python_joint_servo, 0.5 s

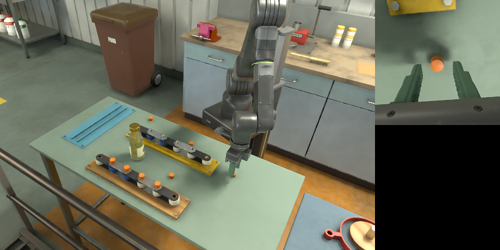R joints -51 37 104 0 39 123, 367 277 898, 0 -1 -100, -95 -31 0, 41. Torso joints 478. Base. Camera 1015 736 1689, -52 -60 -61, -77 64 3
arm.servo_j([-0.892, 0.646, 1.811, -0.006, 0.689, 2.147])
arm.gripper.move(0.041)
torso.move(0.478)
base.move(0.000, 0.000, 0.000)

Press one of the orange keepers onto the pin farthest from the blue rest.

arm.servo_j([-0.893, 0.690, 1.816, -0.006, 0.641, 2.149])
arm.gripper.move(0.037)
